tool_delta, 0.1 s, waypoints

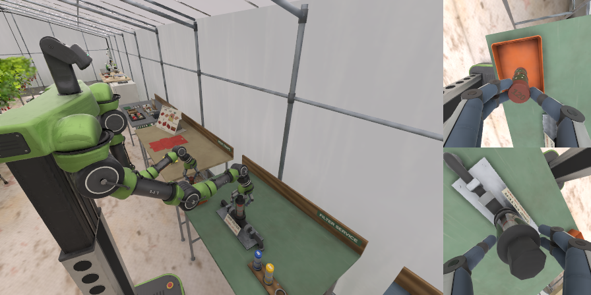R 87 870 885, -26 96 0, -96 -26 3, 69, tips 0 -43 145, 12 43 147, -12 43 147. L -241 875 1140, -7 100 -3, 95 8 31, 25, tips 0 26 144, 12 -16 146, -12 -17 146. Base. Camera 1051, -1 49 87, 100 3 0

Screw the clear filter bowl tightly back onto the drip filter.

R501499500501514445499t500500500i500500500m500500500 L500500500500500500486t500466485i500531482m500529486 B500500500
